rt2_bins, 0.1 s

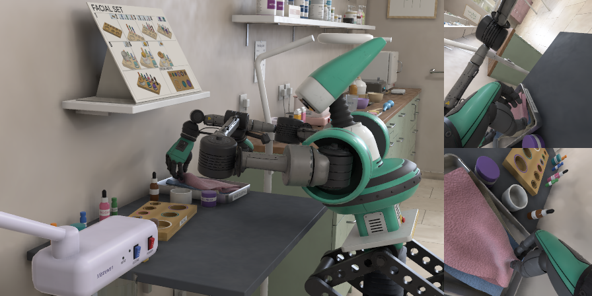R 718 -204 835, 22 -38 -90, 19 92 -34, 3, tips 15 35 125, 21 52 126, 4 53 126, -12 47 122, -27 49 109. L 467 -107 901, 30 -9 -95, 11 99 -6, 30, tips 15 -24 125, 21 -70 126, 4 -69 126, -13 -70 122, -28 -72 109. Base. Camera -192 1761 1343, 35 -92 -18, -93 -36 2

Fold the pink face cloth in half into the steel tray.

0 128 129 128 128 128 128 255 128 128 128 128 128 128 128 128 128 128 128 128 128 128 128 128 128 128 128 128 128 174 128 128 128 128 128 128 128 128 128 128 128 128 128 128 128 128 128 128
